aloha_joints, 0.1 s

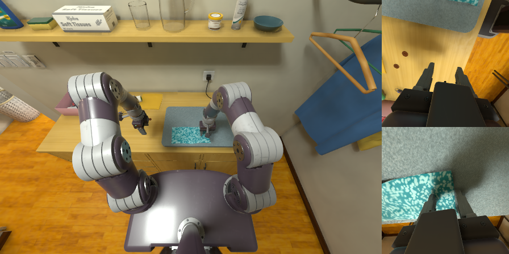R joints -13 34 37 86 1 22 8, 440 -99 925, 1 1 -100, 7 -100 -1, 51. L joints 14 20 34 95 -1 31 -104, 424 283 1011, 0 1 -100, -100 0 0, 54. Torso joints 812. Base. Head 0 57. Camera 12 1 1674, 54 0 -84, 0 -100 0
[0.250, 0.354, 0.592, 1.652, -0.011, 0.541, -1.814, 0.58, -0.228, 0.593, 0.647, 1.505, 0.016, 0.388, 0.142, 0.54, 0.812, 0.000, 0.000, 0.000, 0.001, 1.000]

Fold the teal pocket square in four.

[0.249, 0.355, 0.591, 1.650, -0.011, 0.542, -1.814, 0.58, -0.232, 0.603, 0.647, 1.498, 0.015, 0.387, 0.148, 0.47, 0.812, 0.000, 0.000, 0.000, 0.001, 1.000]
